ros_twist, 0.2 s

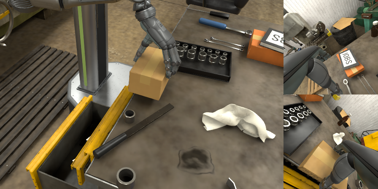R 432 -551 955, -11 -20 -97, 99 1 -12, 109, tips 18 -8 148, 25 121 149, 5 116 149, -15 116 145, -33 116 126. L 710 -45 1209, 0 0 -100, -100 0 0, 114, tips 18 13 147, 25 -124 148, 5 -124 149, -15 -125 145, -33 -123 122. Camera 629 -1291 1516, -22 70 -68, 93 36 7

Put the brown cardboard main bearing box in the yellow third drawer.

right_twist: {linear: {x: -0.229, y: 0.016, z: 0.012}, angular: {x: -0.16, y: 0.30, z: 0.19}}
right_gripper: {position: 0.094}
right_thumb: {thumb_x: 0.000, thumb_y: 0.000, thumb_z: 0.000}
right_index: {index_x: 0.000, index_y: 0.000, index_z: 0.000}
right_middle: {middle_x: 0.000, middle_y: 0.000, middle_z: 0.000}
right_ring: {ring_x: 0.000, ring_y: 0.000, ring_z: 0.000}
right_little: {little_x: 0.000, little_y: 0.000, little_z: 0.000}
left_twist: {linear: {x: -0.005, y: 0.004, z: 0.003}, angular: {x: 0.00, y: 0.00, z: 0.00}}
left_gripper: {position: 0.114}
left_thumb: {thumb_x: 0.000, thumb_y: 0.000, thumb_z: 0.000}
left_index: {index_x: 0.000, index_y: 0.000, index_z: 0.000}
left_middle: {middle_x: 0.000, middle_y: 0.000, middle_z: 0.000}
left_ring: {ring_x: 0.000, ring_y: 0.000, ring_z: 0.000}
left_little: {little_x: 0.000, little_y: 0.000, little_z: 0.000}
